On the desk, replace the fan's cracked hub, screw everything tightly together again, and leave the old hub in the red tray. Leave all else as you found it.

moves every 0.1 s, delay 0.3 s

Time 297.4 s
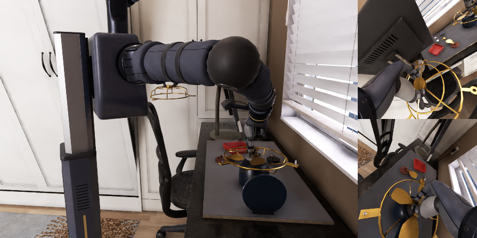C514 R556578456500600500516500599002t515534624i516557625m507545563r490543556l478542551e513504362 L483533587500600500400500508033t515476624i523429626m507428625r490457556l478458551e375502602

hold
R496502499
hold
R497501498
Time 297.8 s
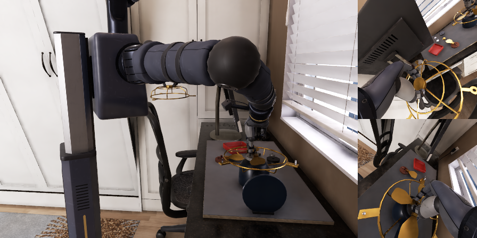C514 R556578456500600500516500599002t515533624i516557625m507545563r490543556l478542551e513504362 L483533587500600500400500508033t515476624i523429626m507428625r490457556l478458551e375502602

R498501497
R498502498
hold
R498501499
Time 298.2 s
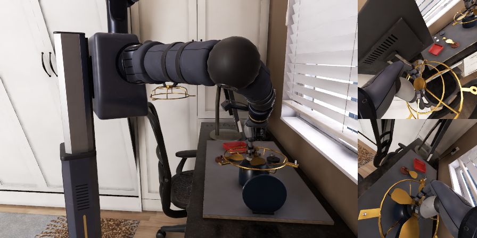C514 R556578456500600500516500599002t515533624i516557625m507545563r490543556l478542551e513504362 L483533587500600500400500508033t515476624i523429626m507428625r490457556l478458551e375502602

R498501499
R497501499
hold
R497501499
